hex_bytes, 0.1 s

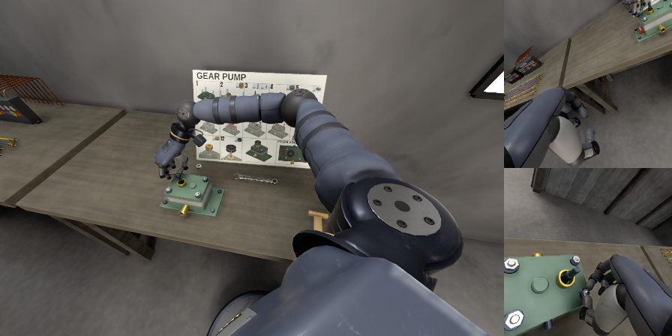R -259 470 390, 0 100 0, -81 0 -58, 3, tips 15 34 107, 19 57 110, 7 45 63, -10 43 56, -22 42 50. L -532 317 -85, 0 100 0, 21 0 -98, 9, tips 18 -30 107, 18 -64 107, 7 -43 74, -10 -40 66, -22 -39 60. Base. Head -42 48. Camera 1417, 0 74 67, 100 0 0

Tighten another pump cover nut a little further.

8037FA800801800888FEC800800800800800800800800800800800800800800800800800800800800800E7D800800800800800800800800800800800800800800800800800800800800
